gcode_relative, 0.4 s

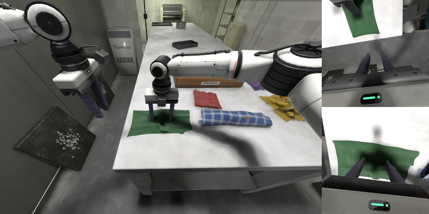R 488 -3 16, 0 0 -100, 1 -100 0, 76. L 428 220 139, 0 0 -100, -100 0 0, 40. Base. Head 0 45. Camera 151 0 428, 71 0 -71, 0 -100 0

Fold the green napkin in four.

T1 G91 G1 X0.7 Y0.1 Z-2.7
